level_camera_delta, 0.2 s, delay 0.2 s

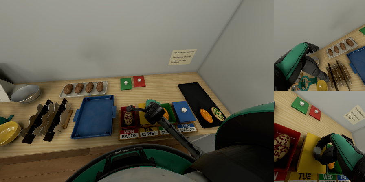R 69 511 255, 0 100 0, 16 0 99, 21, tips 15 32 124, 24 69 125, 6 66 125, -10 43 56, -22 42 51. L -482 125 271, 0 100 -1, 21 -1 -98, 96, tips 15 12 123, 21 -106 124, 4 -106 125, -13 -107 122, -28 -104 102. Base. Head -12 50. Camera 609, 0 77 63, 100 0 0

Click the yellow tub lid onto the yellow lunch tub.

R499504498497500499485t502518494i499491498m500490496r500500500l501499501 B500500500
